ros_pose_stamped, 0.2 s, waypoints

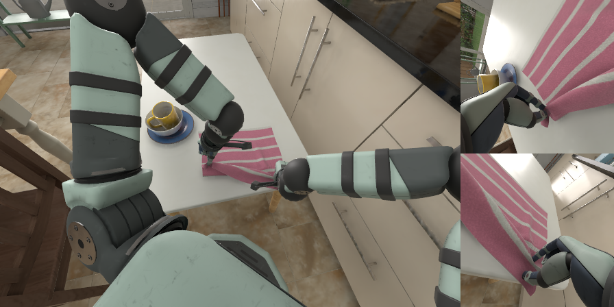R 415 48 565, 1 0 -100, 95 32 1, 13, tips 12 19 105, 13 54 106, 6 37 63, -8 34 55. L 327 262 613, -39 -5 -92, -59 -75 30, 0, tips 12 -34 104, 16 -44 105, 5 -38 53, -8 -36 47. Camera 110 39 1128, 46 29 -84, 54 -84 0
right_pose: {position: {x: 0.4153, y: 0.0485, z: 0.5648}, orientation: {x: 0.583, y: 0.812, z: 0.002, w: 0.002}}
right_gripper: {position: 0.0133}
right_thumb: {thumb_x: 0.0120, thumb_y: 0.0193, thumb_z: 0.1050}
right_index: {index_x: 0.0132, index_y: 0.0537, index_z: 0.1056}
right_middle: {middle_x: 0.0055, middle_y: 0.0366, middle_z: 0.0626}
right_ring: {ring_x: -0.0082, ring_y: 0.0339, ring_z: 0.0554}
left_pose: {position: {x: 0.3273, y: 0.2622, z: 0.6134}, orientation: {x: 0.917, y: -0.343, z: -0.179, w: 0.095}}
left_gripper: {position: 0.0000}
left_thumb: {thumb_x: 0.0118, thumb_y: -0.0336, thumb_z: 0.1037}
left_index: {index_x: 0.0159, index_y: -0.0443, index_z: 0.1051}
left_middle: {middle_x: 0.0053, middle_y: -0.0378, middle_z: 0.0529}
left_ring: {ring_x: -0.0082, ring_y: -0.0364, ring_z: 0.0469}

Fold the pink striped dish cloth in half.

right_pose: {position: {x: 0.4161, y: 0.0477, z: 0.5599}, orientation: {x: 0.583, y: 0.812, z: 0.004, w: 0.005}}
right_gripper: {position: 0.0000}
right_thumb: {thumb_x: 0.0144, thumb_y: 0.0379, thumb_z: 0.0994}
right_index: {index_x: 0.0156, index_y: 0.0386, index_z: 0.1000}
right_middle: {middle_x: 0.0055, middle_y: 0.0366, middle_z: 0.0602}
right_ring: {ring_x: -0.0082, ring_y: 0.0340, ring_z: 0.0534}
left_pose: {position: {x: 0.3277, y: 0.2622, z: 0.6133}, orientation: {x: 0.917, y: -0.342, z: -0.179, w: 0.095}}
left_gripper: {position: 0.0002}
left_thumb: {thumb_x: 0.0146, thumb_y: -0.0461, thumb_z: 0.0986}
left_index: {index_x: 0.0160, index_y: -0.0307, index_z: 0.0989}
left_middle: {middle_x: 0.0053, middle_y: -0.0378, middle_z: 0.0528}
left_ring: {ring_x: -0.0081, ring_y: -0.0356, ring_z: 0.0475}
